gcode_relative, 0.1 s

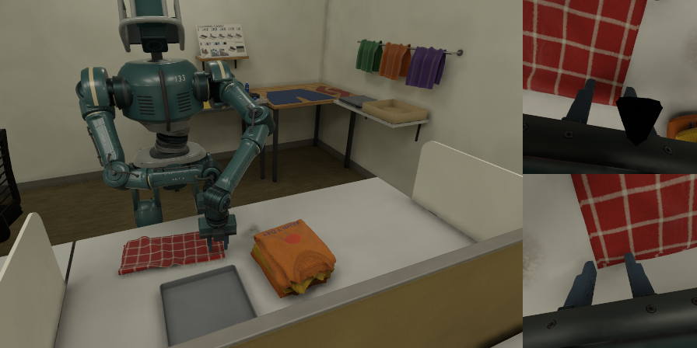R 361 96 34, 1 -4 -100, -12 -99 4, 38. L 480 80 35, -22 0 -98, 13 99 -3, 38. Base. Camera 1276 -63 706, -83 31 -46, 35 94 0

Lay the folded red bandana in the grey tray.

T1 G91 G1 X0.0 Y0.6 Z-0.5 A0.1 B0.3 C-0.2 S38.2
T2 G91 G1 X0.2 Y0.3 Z-0.5
